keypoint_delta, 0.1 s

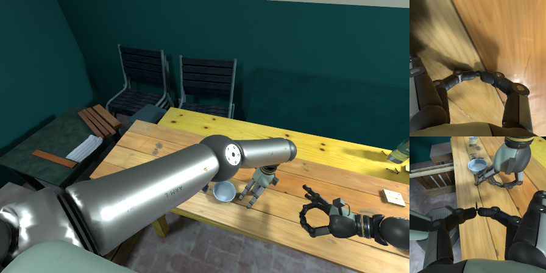R 319 626 254, -75 52 41, 48 0 88, 1, tips 0 -11 129, 23 99 133, 0 7 130, -23 95 135. L 237 737 410, -1 100 -1, 76 1 65, 7, tips 0 13 128, 23 -101 131, 0 -11 130, -23 -102 130. Camera 737, 0 71 71, 100 0 0

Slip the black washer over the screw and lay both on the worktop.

R500500501503500503498500495t500500499i500500500m500499499r500500500 L500502499495500496505500505t500498499i500506505m500505498r500505504
